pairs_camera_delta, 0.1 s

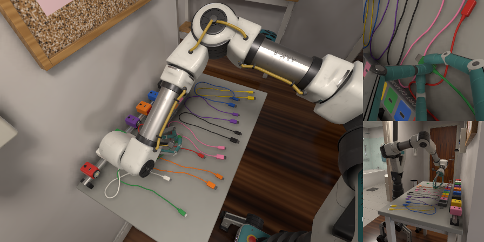R -15 64 763, 50 -3 87, -42 87 27, 8, tips 0 10 195, 10 1 199, -11 1 198. Base. Camera 681, -4 -62 -79

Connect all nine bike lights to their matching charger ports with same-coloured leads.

position x=+11 y=+13 z=-35 rotation rx=+0.2 ry=+5.9 rz=+7.5 grip=-8 thumb thumb_x=+0 thumb_y=+1 thumb_z=+0 index index_x=-15 index_y=-4 index_z=-5 middle middle_x=+15 middle_y=-3 middle_z=-5
